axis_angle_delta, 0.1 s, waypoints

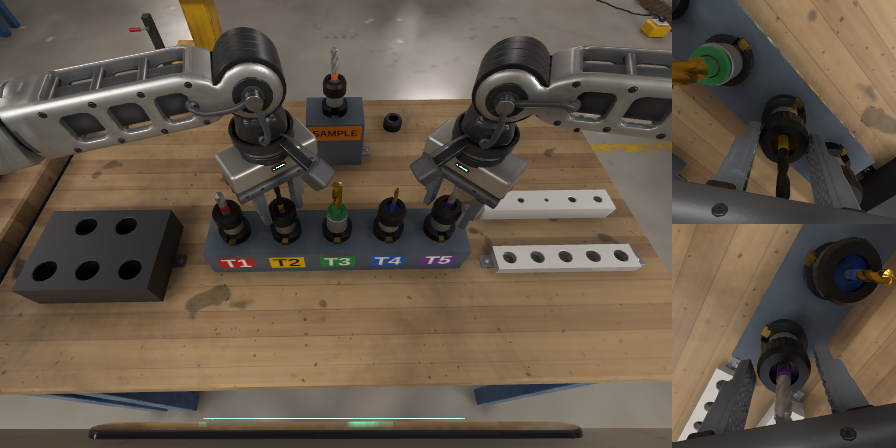R 395 -168 120, 0 0 -100, 70 71 0, 52. L 390 79 130, 0 0 -100, -58 81 0, 41. Base. Head 0 57. Camera 110 0 519, 54 0 -84, 0 -100 0

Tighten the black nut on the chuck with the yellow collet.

right position: 0.0 0.0 0.2; rotation: 0.00 0.00 1.00 39.4
left position: 0.0 0.0 0.0; rotation: 0.00 0.00 -1.00 39.5; gripper: 3.1
base: 0.0 0.0 0.0
head: 0.5 -1.0
